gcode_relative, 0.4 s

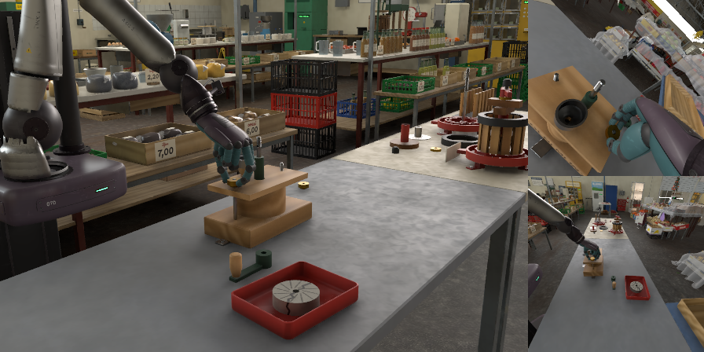R 426 224 130, 0 0 -100, 98 21 0, 20, tips 14 29 124, 24 64 125, 5 64 125, -10 43 55, -22 42 51. Base. Camera 1155 -554 446, -62 74 -28, 77 64 -1

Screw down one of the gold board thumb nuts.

G91 G1 X0.2 Y-0.4 Z0.1 A-0.2 B0.1 C-31.8 S5.1
